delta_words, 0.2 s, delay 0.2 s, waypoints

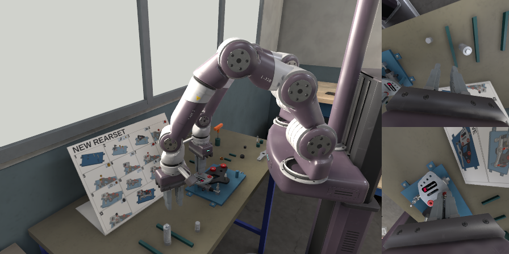R 40 546 847, 1 100 0, -56 0 83, 9. L -52 522 619, 0 100 0, -88 0 -48, 27. Base. Camera 623, 0 39 92, 100 0 0

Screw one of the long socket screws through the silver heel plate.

R right 0 cw 1 open 10 L right 0 B500500500
